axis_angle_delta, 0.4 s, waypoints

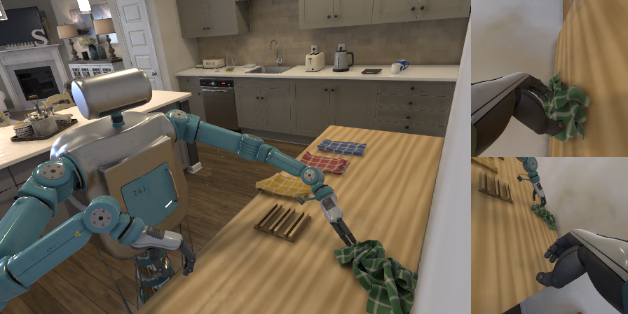R 440 -196 1081, 10 -1 -100, 76 65 7, 34, tips 15 23 124, 21 71 126, 4 71 125. L 710 278 931, 54 7 -84, -50 83 -25, 57, tips 15 -11 125, 21 -83 125, 4 -83 125. Base. Camera 913 -517 1616, -56 71 -43, 81 57 -11

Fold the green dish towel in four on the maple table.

right position: 0.0 0.0 0.0; gripper: 3.4; thumb: 0.0 0.0 0.0; index: 0.0 0.1 0.0; middle: 0.0 0.0 0.0
left position: 1.6 0.1 -4.2; rotation: 0.82 -0.45 0.36 0.2; gripper: 5.7; thumb: 0.0 0.0 0.0; index: 0.0 0.0 0.0; middle: 0.0 0.0 0.0
base: 0.0 0.0 0.0
